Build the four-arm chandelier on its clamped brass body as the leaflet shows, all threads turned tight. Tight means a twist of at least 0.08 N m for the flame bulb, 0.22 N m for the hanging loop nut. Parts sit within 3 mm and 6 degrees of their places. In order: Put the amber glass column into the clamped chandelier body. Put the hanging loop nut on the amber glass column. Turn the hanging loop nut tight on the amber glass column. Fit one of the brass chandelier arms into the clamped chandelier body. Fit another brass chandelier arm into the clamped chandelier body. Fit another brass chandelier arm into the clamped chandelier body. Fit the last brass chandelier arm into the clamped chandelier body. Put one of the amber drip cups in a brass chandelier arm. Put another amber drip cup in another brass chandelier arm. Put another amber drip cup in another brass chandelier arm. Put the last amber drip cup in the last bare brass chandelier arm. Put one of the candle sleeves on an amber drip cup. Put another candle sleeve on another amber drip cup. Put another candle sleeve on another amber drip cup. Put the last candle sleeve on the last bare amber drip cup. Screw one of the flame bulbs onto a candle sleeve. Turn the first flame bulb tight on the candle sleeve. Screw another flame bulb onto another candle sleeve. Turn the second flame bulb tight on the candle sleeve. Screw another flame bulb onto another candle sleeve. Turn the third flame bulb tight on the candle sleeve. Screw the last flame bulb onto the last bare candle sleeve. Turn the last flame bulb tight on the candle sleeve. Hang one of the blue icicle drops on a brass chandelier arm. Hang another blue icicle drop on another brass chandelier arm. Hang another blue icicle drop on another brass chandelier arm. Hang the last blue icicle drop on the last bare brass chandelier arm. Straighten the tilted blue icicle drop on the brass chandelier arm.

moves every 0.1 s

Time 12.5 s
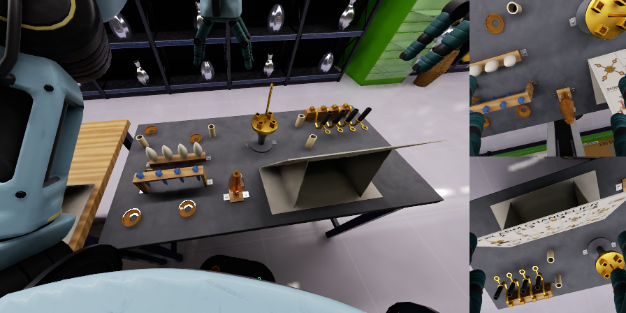C553 R577521302500600500401500516112t519434631i519566631m481566631r481434631e599497235 L492542357500600500599500484112t519566631i519434631m481434631r481566631e452510296 E509553

R499499499 L499500498
R499498499 L499498498
R499494499e499494502 L499494498e502496501
R499487499e500487501 L499487499e501489501
R498480498e500480501 L499480499e501481501
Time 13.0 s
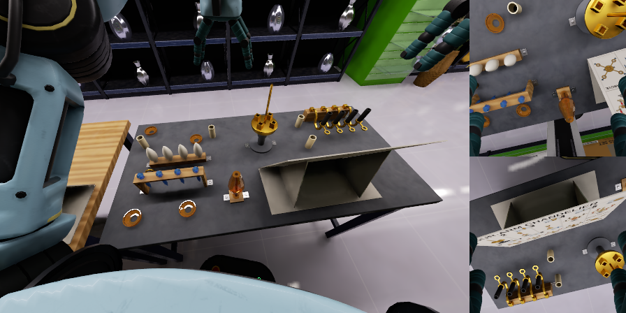C553 R577521302500600500401500516112t519434631i519566631m481566631r481434631e598496235 L492542357500600500599500484112t519566631i519434631m481434631r481566631e453510295 E509553

R498474498e499475502 L498474498e502477501
R499469498e497473502 L498469498e506477501
R499468499e497473503 L498469498e506477501
R499471499e498474502 L499472499e505477501
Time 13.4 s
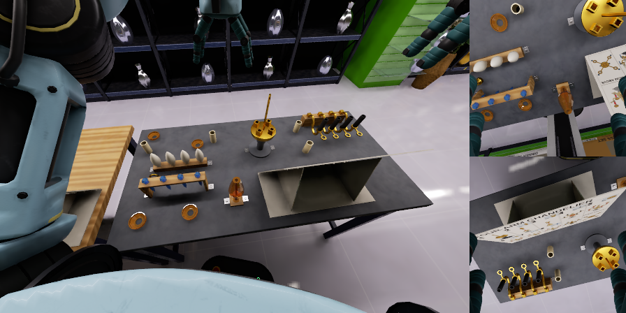C553 R577519302500600500401500516112t519434631i519566631m481566631r481434631e598496235 L492540357500600500599500484112t519566631i519434631m481434631r481566631e454510296 E509553

R499474499e499474502 L499475499e502476501
R499473499e499474502 L499473499e503476501
R499473499e499474502 L499473498e502476501
R499473499e499474502 L499473498e502476501
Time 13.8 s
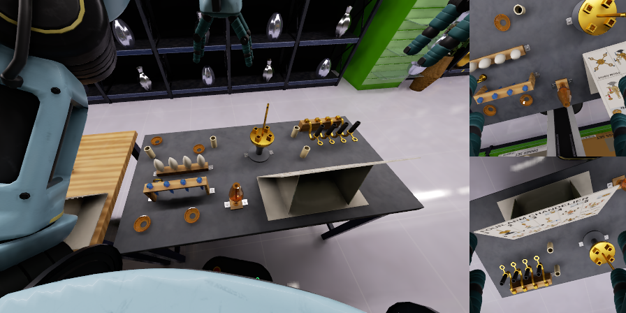C553 R577519302500600500401500516112t519434631i519566631m481566631r481434631e598496235 L492540357500600500599500484112t519566631i519434631m481434631r481566631e454510295 E509553

R499474499e499474501 L498474498e501476501
R499474499e500474501 L498475498e501476501
R498474498e499475502 L498474498e501476501
R498475498e500475502 L499475498e501477501
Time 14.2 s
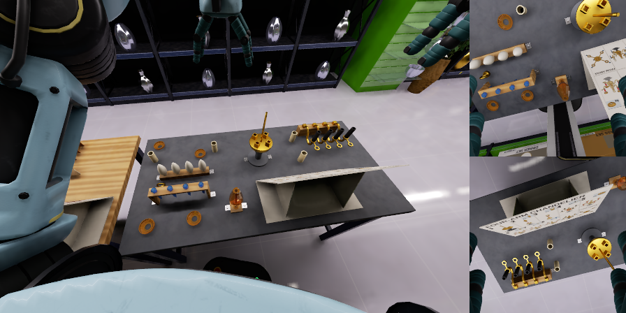C553 R577519302500600500401500516112t519434631i519566631m481566631r481434631e598496235 L492540357500600500599500484112t519566631i519434631m481434631r481566631e454510295 E509553

R499475498e500475502 L499475499e502477501
R499474499e500474502 L498475499e502476501
R499475499e500474502 L498475498e500475501
R499478499e501475501 L498478498e497475501
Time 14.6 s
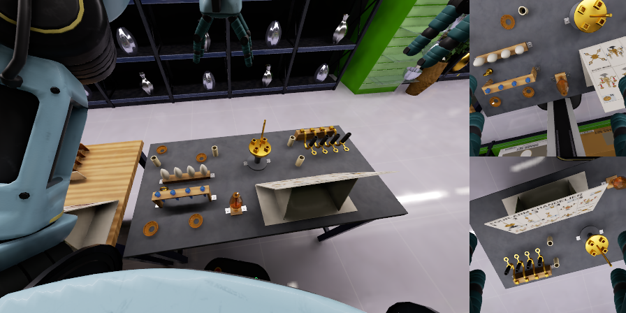C553 R577519302500600500401500516112t519434631i519566631m481566631r481434631e598496235 L492541357500600500599500484112t519566631i519434631m481434631r481566631e454510295 E509553

R499484499e502480501 L499484498e496479501
R498490499 Le499488501
R498496499
hold
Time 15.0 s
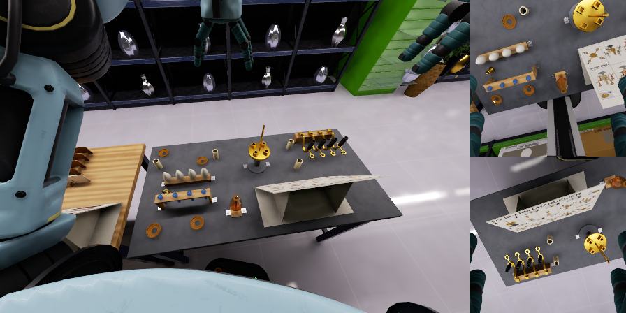C553 R577521302500600500401500516112t519434631i519566631m481566631r481434631e599497235 L492543357500600500599500484112t519566631i519434631m481434631r481566631e452510296 E509553

hold
B501499502
B504493509
B508483520
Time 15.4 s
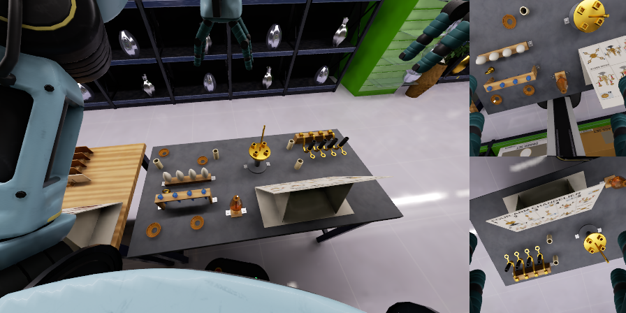C553 R577521302500600500401500516112t519434631i519566631m481566631r481434631e599497235 L492542357500600500599500484112t519566631i519434631m481434631r481566631e453510296 E509553

B514472532
B519464543
B523457552
B526451558
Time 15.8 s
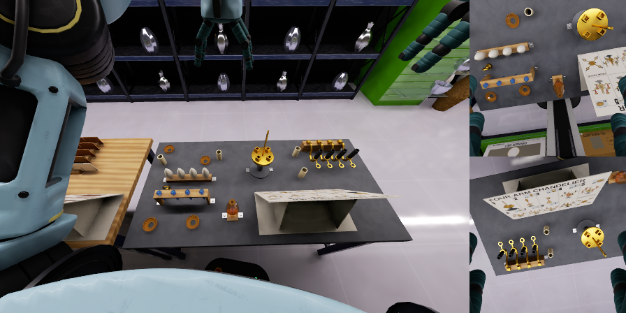C553 R577521302500600500401500516112t519434631i519566631m481566631r481434631e599497236 L493542358500600500599500484112t519566631i519434631m481434631r481566631e454511296 E509553

L499499499 B529447563
B531445567
B531445568
B530447566
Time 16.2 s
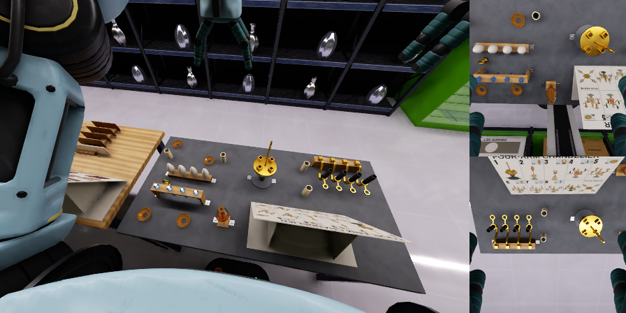C553 R577521302500600500401500516112t519434631i519566631m481566631r481434631e598497236 L492542358500600500599500484112t519566631i519434631m481434631r481566631e452510296 E509553

B528450561
B525454555
B521461547
B516469537
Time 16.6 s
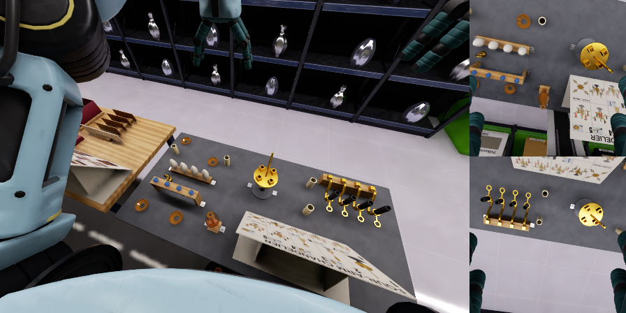C553 R576521302500600500401500516112t519434631i519566631m481566631r481434631e597496235 L492542357500600500599500484112t519566631i519434631m481434631r481566631e451510295 E509553

B511479525
B506489514
hold
hold
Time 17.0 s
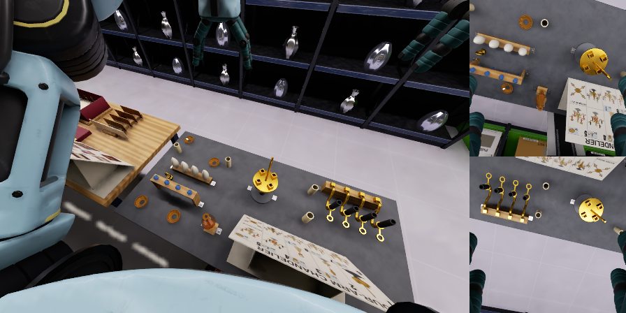C553 R576521301500600500401500516112t519434631i519566631m481566631r481434631e597496234 L491542357500600500599500484112t519566631i519434631m481434631r481566631e450510295 E509553

hold
hold
hold
hold
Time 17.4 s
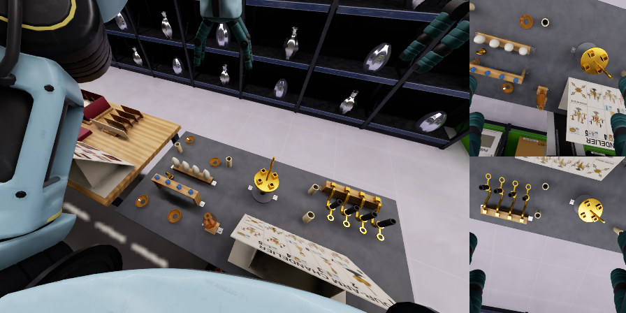C553 R577521302500600500401500516112t519434631i519566631m481566631r481434631e599497235 L492542357500600500599500484112t519566631i519434631m481434631r481566631e453510296 E509553

hold
hold
hold
R503512495t500512500i500488500m500488500r500512500 L496511489t500488500i500512500m500512500r500488500
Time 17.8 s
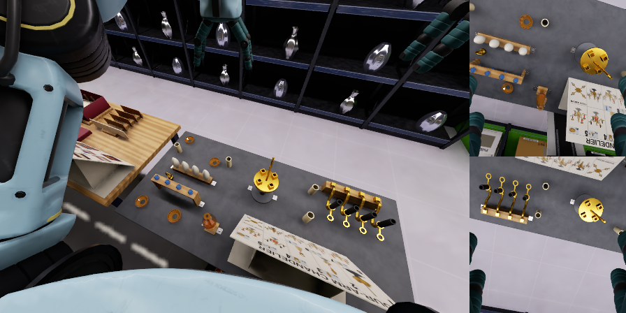C553 R577521302500600500401500516112t519434631i519566631m481566631r481434631e599497235 L492542357500600500599500484112t519566631i519434631m481434631r481566631e452510295 E509553

R510527492 L494523480
R517541487t500511500i500489500m500489500r500511500 L492536470500499500500t500489500i500511500m500511500r500489500
R520549484t500510499i500490499m500490499r500510499 L490542463t500489499i500510499m500510499r500490499e451492493
R522553482t500511500i500490500m500490500r500510500 L489546459500498499500t500489500i500511500m500511500r500489500e454498494
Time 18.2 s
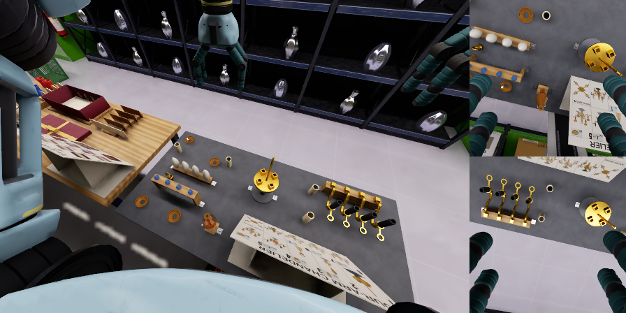C553 R582534298500600500401500516088t519448631i519552632m481552632r481448632e607503229 L490553349499600500599501485088t519552631i519447631m481447631r481553631e438505293 E509553

R522555482t500511500i500489500m500489500r500511500 L489548458t500498500i500503500m500503500r500497500
R522555482t500512500i500489500m500489500r500511500e530541484 L490548459499498499500t500489500i500519500m500519500r500481500
R522555482t500511500i500489500m500489500r500511500e529546485 L490549460499498500500t500497500i500504500m500504500r500495500
R523555482t500512500i500489500m500489500r500511500 L490549460499498500500t500485499i500520499m500520499r500480499e474510500
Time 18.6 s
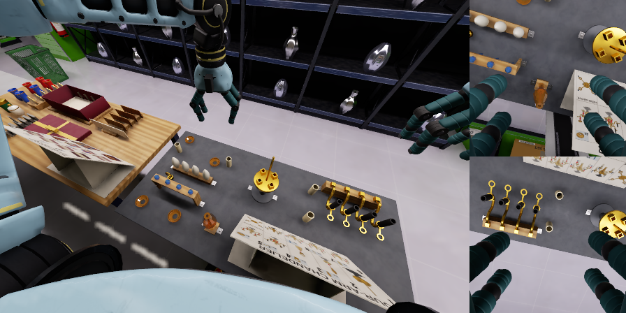C553 R590554292499600500401499516060t519463631i519540631m481540631r481460631e618517223 L487571335500600501599500487064t519541631i519461632m481461632r481539632e425505290 E509553

R523555482t500512500i500489500m500489500r500511500 L490548460499498500500t500502500i500496500m500496500r500504500e475513502
R522554482t500510500i500488500m500488500r500512500 L489548460499498499500e479514503
R520551483t500506500i500490500m500490500r500510500 L489548460499498500500r500509500e481517505
R516543486t500503500i500494500m500494500r500506500 L489549460499498500500i500496499m500496499e484518506
